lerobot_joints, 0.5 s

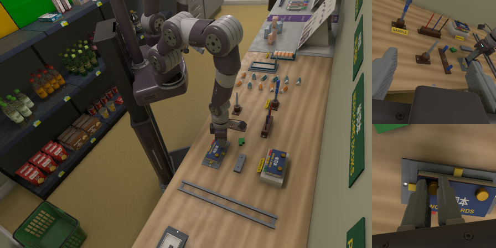R joints 53 44 31 119 0 -13 147, 204 -381 43, -1 1 -100, -36 -93 0, 15. L joints 26 14 55 126 -86 -74 5, 299 66 258, 41 -87 -29, -81 -49 33, 94. Torso joints 843. Base. Camera 39 -976 813, 3 71 -71, 96 -22 -17
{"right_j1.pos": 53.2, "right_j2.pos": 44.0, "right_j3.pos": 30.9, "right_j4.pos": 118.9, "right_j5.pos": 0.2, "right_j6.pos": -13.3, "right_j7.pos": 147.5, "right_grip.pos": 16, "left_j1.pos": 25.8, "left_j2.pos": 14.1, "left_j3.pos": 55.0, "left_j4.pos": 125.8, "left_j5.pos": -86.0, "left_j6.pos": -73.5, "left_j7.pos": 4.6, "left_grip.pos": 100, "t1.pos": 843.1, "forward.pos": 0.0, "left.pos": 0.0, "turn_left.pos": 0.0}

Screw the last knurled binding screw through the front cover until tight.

{"right_j1.pos": 53.2, "right_j2.pos": 43.7, "right_j3.pos": 31.5, "right_j4.pos": 118.4, "right_j5.pos": 0.4, "right_j6.pos": -12.8, "right_j7.pos": 79.4, "right_grip.pos": 32, "left_j1.pos": 25.8, "left_j2.pos": 14.1, "left_j3.pos": 55.0, "left_j4.pos": 125.8, "left_j5.pos": -86.0, "left_j6.pos": -73.5, "left_j7.pos": 4.6, "left_grip.pos": 100, "t1.pos": 843.1, "forward.pos": 0.0, "left.pos": 0.0, "turn_left.pos": 0.0}
